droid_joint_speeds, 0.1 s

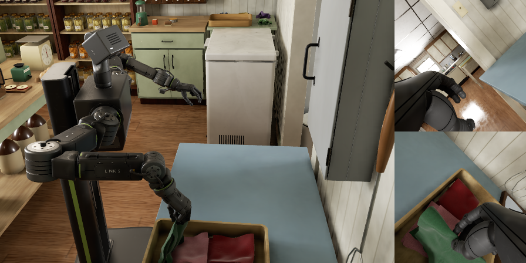R joints 66 117 -70 120 92 -61 16, 314 -498 906, -24 5 -97, 96 -16 -25, 1, tips 12 33 103, 20 47 105, 5 47 104, -9 36 47, -18 35 43. L joints 68 111 -83 141 29 -14 59, 406 318 927, 47 -16 -87, -82 28 -50, 34, tips 12 -16 104, 20 -62 106, 5 -63 105, -8 -34 55, -18 -33 50. Torso joints 616. Base. Camera 357 -1388 1675, 3 88 -47, 100 -5 -3

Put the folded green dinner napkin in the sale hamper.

[-0.08, -0.28, 0.07, -0.23, -0.09, -0.06, 0.05, 1.00, 0.000, 0.000, 0.000, 0.000, 0.000, 0.000, 0.000, 0.000, 0.000, 0.000, 0.000, 0.000, 0.000, 0.000, 0.000, 0.00, 0.00, 0.00, 0.00, 0.00, 0.00, 0.00, 0.57, 0.000, 0.000, 0.000, 0.000, 0.000, 0.000, 0.000, 0.000, 0.000, 0.000, 0.000, 0.000, 0.000, 0.000, 0.000, 0.000, 0.000, 0.000, 0.00]
